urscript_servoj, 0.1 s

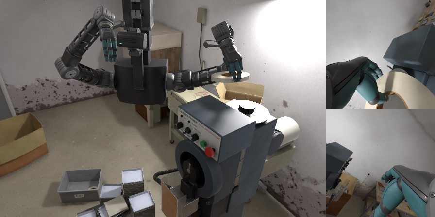R joints 121 21 -51 86 -107 103 -138, 457 -37 1726, 32 9 -94, 88 34 34, 96, tips 15 -12 123, 21 104 125, 4 106 125, -13 107 122. L joints -25 109 78 96 77 -102 17, 433 497 1652, 14 32 -94, -97 -16 -20, 41, tips 14 -18 124, 24 -73 125, 6 -74 125, -10 -43 55. Torso joints 562. Base. Camera 1435 271 2076, -85 -8 -51, -9 100 0
servoj([2.1130, 0.3597, -0.8911, 1.5095, -1.8659, 1.7997, -2.4021]) # right
rq_move(0) # right
set_thumb([0.015, -0.012, 0.123]) # right
set_index([0.021, 0.104, 0.125]) # right
set_middle([0.004, 0.106, 0.125]) # right
set_ring([-0.013, 0.107, 0.122]) # right
servoj([-0.4296, 1.8967, 1.3648, 1.6676, 1.3426, -1.7888, 0.3038]) # left
rq_move(147) # left
set_thumb([0.014, -0.018, 0.124]) # left
set_index([0.024, -0.073, 0.125]) # left
set_middle([0.006, -0.074, 0.125]) # left
set_ring([-0.010, -0.043, 0.055]) # left
set_torso([0.562])
set_base([0.000, 0.000, 0.0000])

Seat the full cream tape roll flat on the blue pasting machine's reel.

set_thumb([0.015, -0.011, 0.124]) # right
set_index([0.021, 0.106, 0.125]) # right
set_middle([0.004, 0.106, 0.126]) # right
servoj([-0.4721, 1.9330, 1.3305, 1.5639, 1.3614, -1.7441, 0.2596]) # left
rq_move(187) # left
set_thumb([0.017, -0.053, 0.113]) # left
set_index([0.022, -0.056, 0.121]) # left
set_middle([0.006, -0.059, 0.121]) # left
set_ring([-0.011, -0.042, 0.056]) # left
set_base([0.000, 0.000, 0.0002])
